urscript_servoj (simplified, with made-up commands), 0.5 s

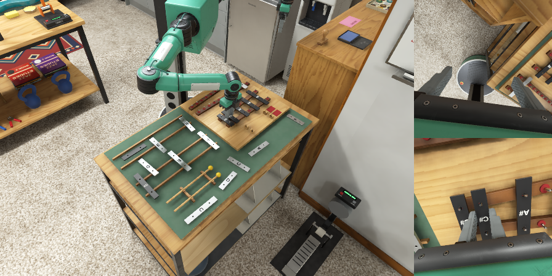R joints 89 90 -98 121 -94 82 -122, 415 -479 58, -1 1 -100, 46 89 0, 23. L joints 112 22 -89 93 -69 98 -107, 550 33 309, 0 0 -100, 0 -100 0, 110. Torso joints 603. Base. Camera 643 -1478 1054, -22 62 -76, 94 33 0
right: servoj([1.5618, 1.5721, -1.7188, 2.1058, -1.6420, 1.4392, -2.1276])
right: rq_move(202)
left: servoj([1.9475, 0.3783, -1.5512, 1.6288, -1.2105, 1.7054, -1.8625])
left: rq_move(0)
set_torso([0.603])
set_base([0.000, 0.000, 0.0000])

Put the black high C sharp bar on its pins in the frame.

right: servoj([1.5592, 1.5727, -1.7202, 2.1087, -1.6511, 1.4375, -2.1239])
right: rq_move(167)
left: servoj([1.9480, 0.3768, -1.5510, 1.6283, -1.2102, 1.7058, -1.8616])
set_base([0.000, 0.000, -0.0001])
